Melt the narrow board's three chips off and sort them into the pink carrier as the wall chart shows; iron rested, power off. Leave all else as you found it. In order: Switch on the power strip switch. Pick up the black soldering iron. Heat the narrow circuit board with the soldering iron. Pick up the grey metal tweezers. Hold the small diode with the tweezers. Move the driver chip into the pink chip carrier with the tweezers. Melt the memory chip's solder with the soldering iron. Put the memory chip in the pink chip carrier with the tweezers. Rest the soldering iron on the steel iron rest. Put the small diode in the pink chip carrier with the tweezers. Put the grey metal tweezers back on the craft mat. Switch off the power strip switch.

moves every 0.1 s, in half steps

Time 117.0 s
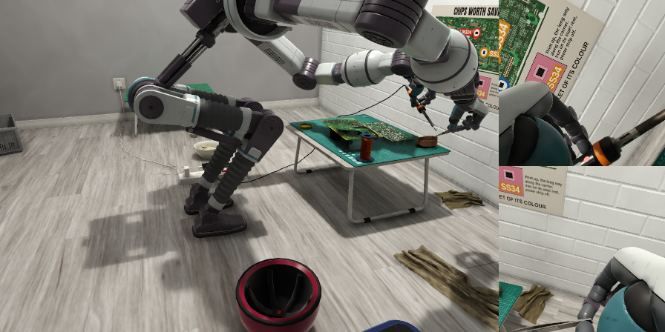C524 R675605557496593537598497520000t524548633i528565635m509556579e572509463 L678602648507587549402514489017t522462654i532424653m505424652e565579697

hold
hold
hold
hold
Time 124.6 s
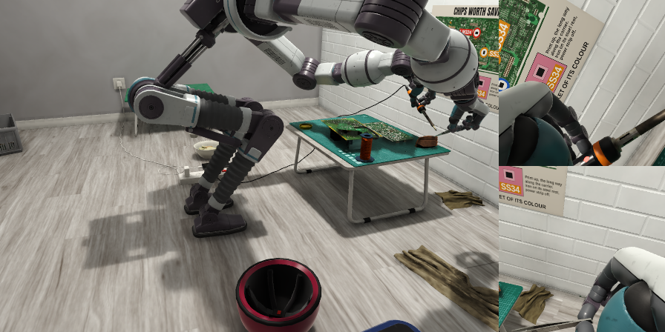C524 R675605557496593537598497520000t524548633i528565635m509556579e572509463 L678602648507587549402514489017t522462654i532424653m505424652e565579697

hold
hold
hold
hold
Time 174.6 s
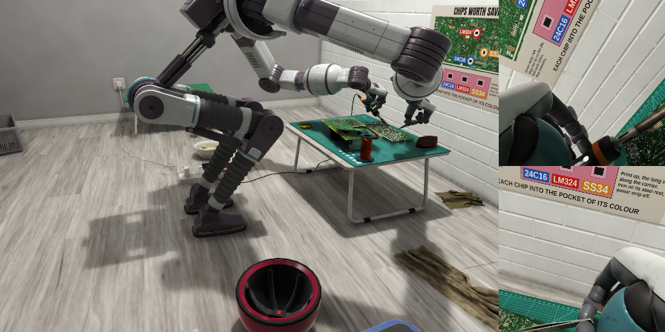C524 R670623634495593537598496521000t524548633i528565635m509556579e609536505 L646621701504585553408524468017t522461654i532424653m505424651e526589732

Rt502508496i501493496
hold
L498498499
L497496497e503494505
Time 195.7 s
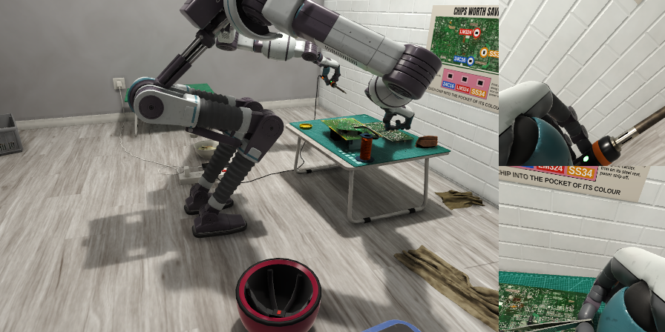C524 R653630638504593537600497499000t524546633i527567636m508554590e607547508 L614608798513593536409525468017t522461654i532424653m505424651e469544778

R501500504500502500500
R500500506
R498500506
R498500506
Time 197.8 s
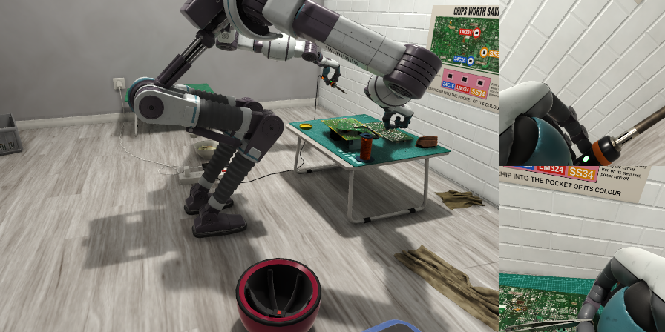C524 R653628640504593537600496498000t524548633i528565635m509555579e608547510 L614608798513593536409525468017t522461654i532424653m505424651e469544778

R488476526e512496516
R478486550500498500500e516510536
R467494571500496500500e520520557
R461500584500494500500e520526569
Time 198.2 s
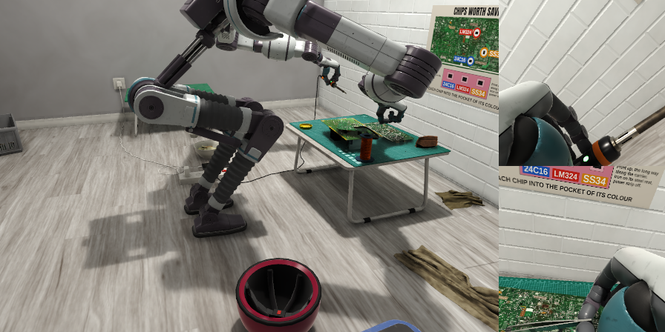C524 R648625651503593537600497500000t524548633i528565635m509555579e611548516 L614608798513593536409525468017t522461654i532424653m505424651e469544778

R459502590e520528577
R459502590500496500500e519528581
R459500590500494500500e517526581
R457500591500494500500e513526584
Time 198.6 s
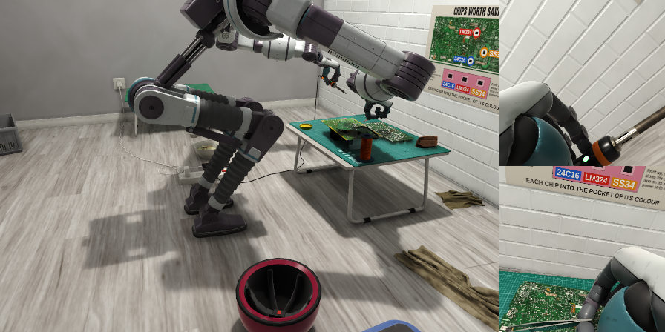C524 R639626670502593537600497504000t524548633i528565635m509555579e615554533 L614608798513593536409525468017t522461654i532424653m505424651e469544778

R457500591501496498500e511524585
R457502589501496498500e507524586
R460502588500494500500e503522585
R463500585e501518582
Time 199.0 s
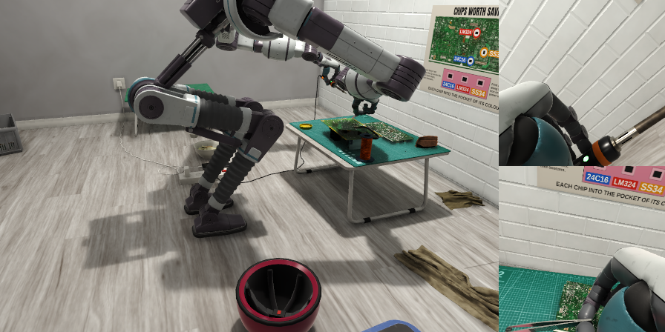C524 R631626688500593537600497507000t524548633i528565635m509555579e616559550 L614608798513593536409525468017t522461654i532424653m505424651e469544778

R467500571500496500500e499514569
R475504553e498512552
R487510529
R494514513
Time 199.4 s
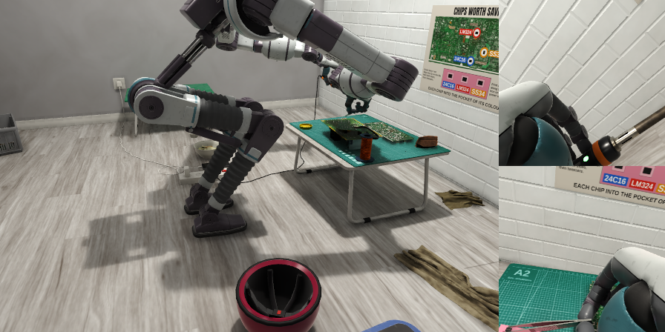C524 R626628698500593537600497508000t524548633i528565635m509555579e616561562 L614608798513593536409525468017t522461654i532424653m505424651e469544778

R499512502
hold
hold
hold
R497504501
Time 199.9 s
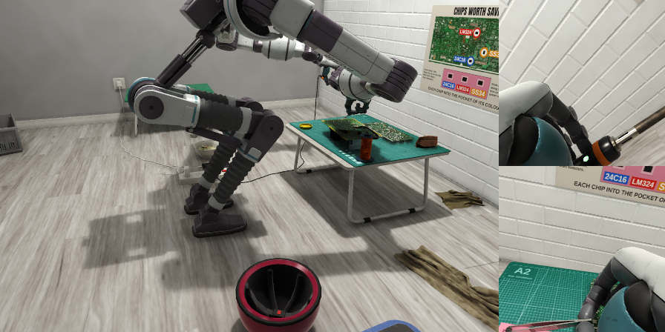C524 R626629698500593537600496509000t524548633i528565635m509555579e615562562 L614608798513593536409525468017t522461654i532424653m505424651e469544778

R497510503
R497512503
R499510502
R500506500
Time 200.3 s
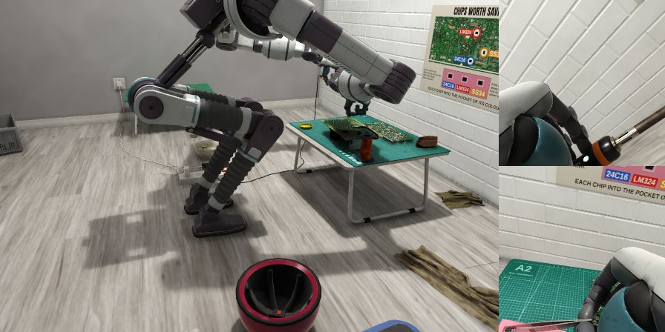C524 R626631699500593537600496508000t524548633i528565635m509555579e615564563 L614608798513593536409525468017t522461654i532424653m505424651e469544778

hold
hold
hold
R498498499
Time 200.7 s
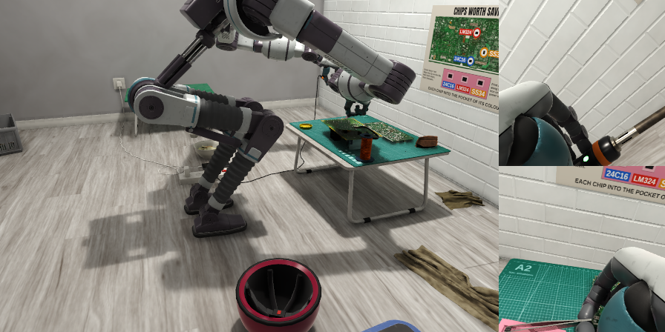C524 R626631699500593537600496509000t524548633i528565635m509555579e614564563 L614608798513593536409525468017t522461654i532424653m505424651e469544778

R496496499
Rt502508497m500501499
R498500499
hold
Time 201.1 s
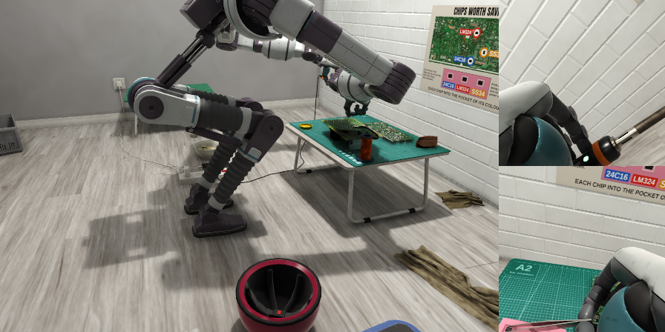C524 R625631698500593537600496509000t524548633i528565635m509556578e614564563 L614608798513593536409525468017t522461654i532424653m505424651e469544778

R500502500
R500502500
hold
hold
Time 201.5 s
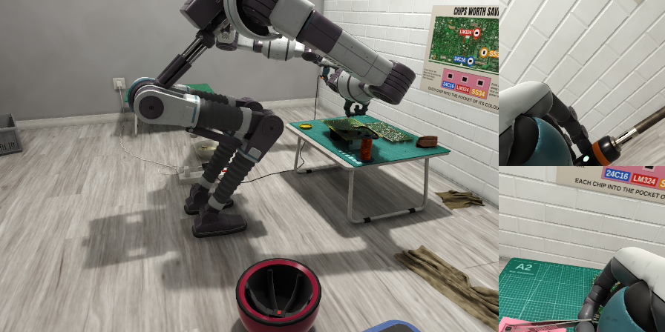C524 R625631698500593537600496509000t524548633i528565635m509556578e614564563 L614608798513593536409525468017t522461654i532424653m505424651e469544778

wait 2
Rt502505497i501495498
Rt502504498i501497499
Rt502503499m500500501
Rt501502499i500498499m500499502
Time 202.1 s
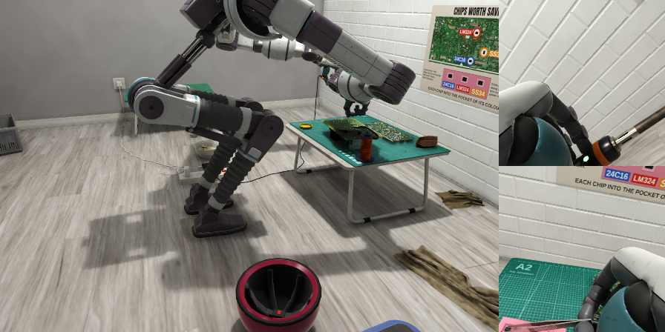C524 R625631698500593537600496509000t525548633i528566636m509556578e614564563 L614608798513593536409525468017t522461654i532424653m505424651e469544778

Rm500499504
Rt500502499i500499499m500499505
R501498498t500502499m500499505
R501498496m500500505
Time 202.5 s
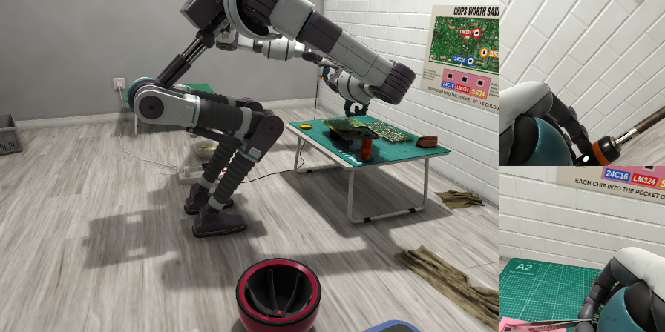C524 R625631698500593537600496509000t525547633i528566636m509555584e614564563 L614608798513593536409525468017t522461654i532424653m505424651e469544778

R502498492t500501499m500500504
R503498490m500500503
R503496490m500500502e505492491
R503496490m500500502e504490493
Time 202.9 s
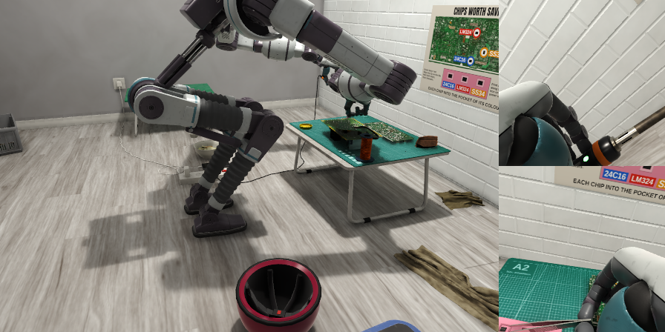C524 R626631697500593537600496509000t524547633i528566635m509554588e615563561 L614608798513593536409525468017t522461654i532424653m505424651e469544778

Ri500499500
hold
Rm500500501
Rt500501500
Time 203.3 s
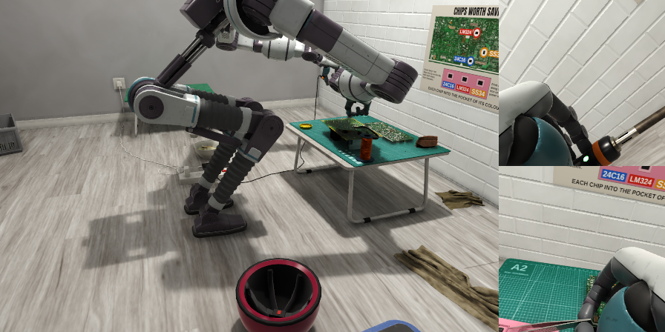C524 R626630696500593537600496508000t524547633i528567636m509554589e615563560 L614608798513593535409525468017t522461654i532424653m505424651e469544778

Rt500502500i500498499m500500501
Rt501505498i501495497m500500499
Rt501508496i501493496m500500496
Rt502509495i502492495
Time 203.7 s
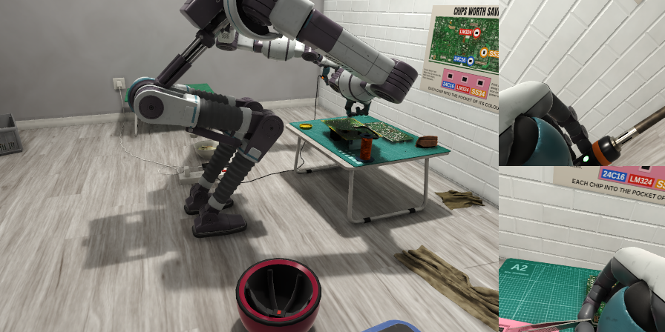C524 R626630696500593537600496509000t524547633i528566635m509554588e615563560 L614608798513593535409525468017t522461654i532424653m505424651e469544778

R500498500t501508496m500500496
R500486500m500500496
R503472499500498500500m500500496
R513468493500490500500m500500496
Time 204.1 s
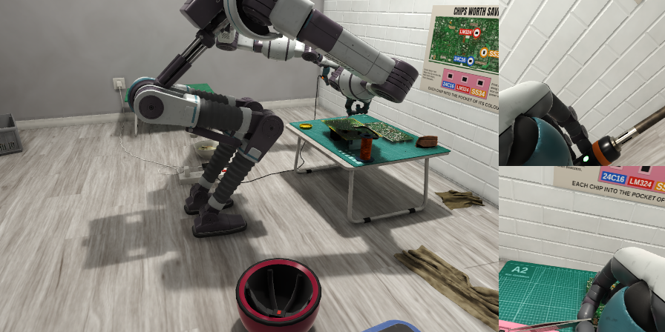C524 R626628696500593537600497509000t524548633i529565635m509554583e615562560 L614608798513593535409525468017t522461654i532424653m505424651e469544778

R528476486500478500500e520460464
R540486481500468500500m500501497e521450452
R547494477500464500500e521448448
R550500476502460501500e518448449
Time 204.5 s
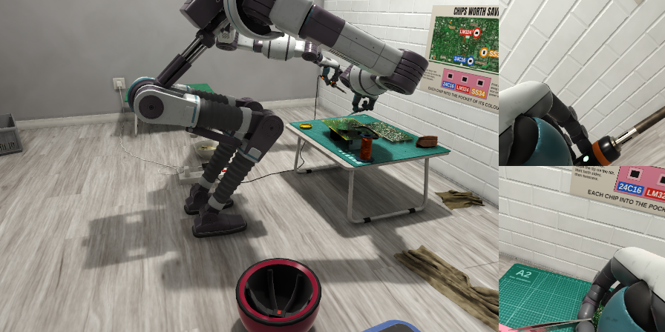C524 R633624693493593536596496528000t524548633i529565635m509555579e619553552 L614608798513593536409525468017t522461654i532424653m505424651e469544778

R550502474501460503500e518444455
R552500474501460503500e519438466
R552498474501460503500e522432477
R550498476502460501500e524424489
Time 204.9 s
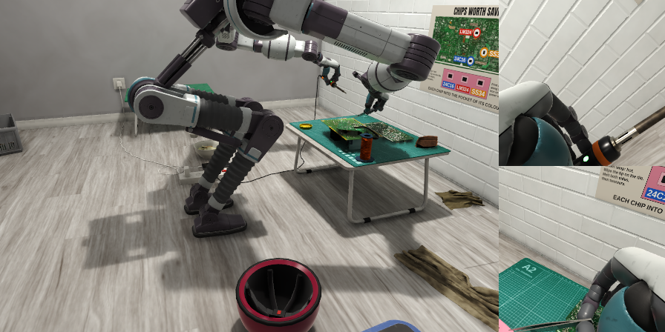C524 R642625688482593532584497554000t524548633i529565635m509555579e623541545 L614608798513593536409525468017t522461654i532424653m505424651e469544778

R550500476502460501500
R544498480500466500500
R537498482499472502500
R530500484499476502500
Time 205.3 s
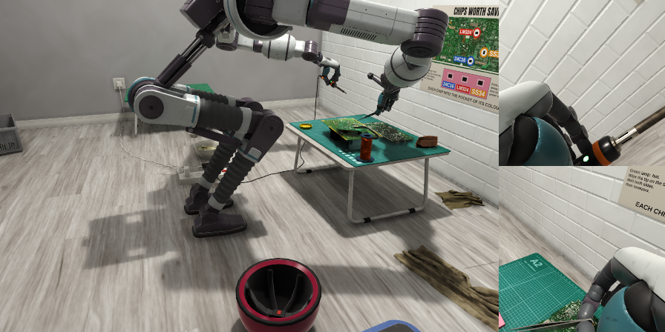C524 R650625683475593527568497573000t524548633i529565635m509555579e629523548 L614608798513593536409525468017t522461654i532424653m505424651e469544778

R528498486499480502500e521406555
R522498490500484500500e513430546
R519498493500488500500e504472520
R516500497500490500500e495524488
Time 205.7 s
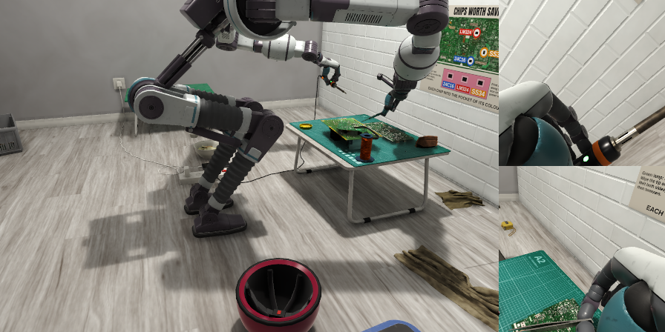C524 R655625681472593524558496581000t524548633i529565635m509555579e631510556 L614608798513593536409525468017t522461654i532424653m505424651e469544778

R513500493500490500500t502508497e490560465
R513500492500490500500e489564463
R515498492500488500500e488556471
R524500491500480500500e485566481
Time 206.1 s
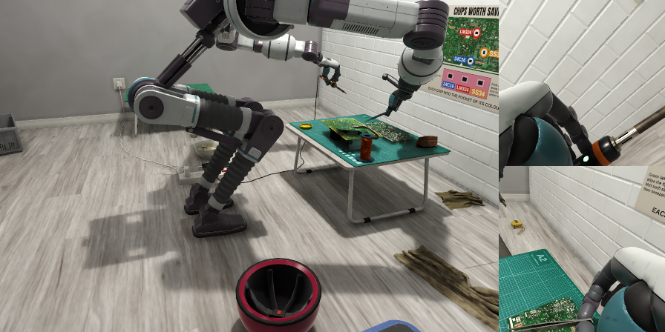C524 R658625679470593522552497585000t524548633i529565635m509555579e629521550 L614608798513593535409525468017t522461654i532424653m505424651e469544778

R536500484500472500500
R545502478501464503500
R546500479502460501500
R548500480500460500500
